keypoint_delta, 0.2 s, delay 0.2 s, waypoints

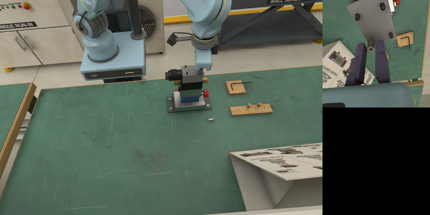R 101 435 448, 1 100 0, 8 0 100, 15. Base. Camera 654, -5 83 56, 100 5 0

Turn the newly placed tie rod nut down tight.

R495499498527500511471501490 B500501500
